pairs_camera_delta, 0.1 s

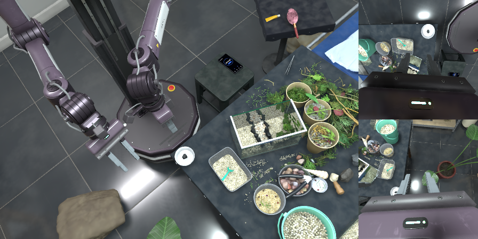R -143 122 808, 57 73 38, -67 68 -30, 36. L -31 15 913, 33 52 79, -48 -63 61, 39. Camera 1155, -16 -43 -89

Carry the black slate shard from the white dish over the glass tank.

R: position x=+1 y=+3 z=+4 | L: position x=+0 y=+2 z=+4
